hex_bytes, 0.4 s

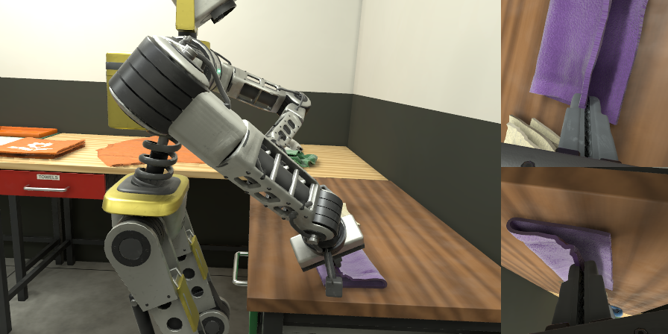R 168 334 694, 30 68 68, -90 43 -3, 3. L 169 349 936, 58 78 -24, -80 59 -3, 3. Base. Camera 1184, 1 22 97, 100 -5 0

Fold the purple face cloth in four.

8078178088087FA7F9FA67FF80A80381B7FE7FFFD8800800800
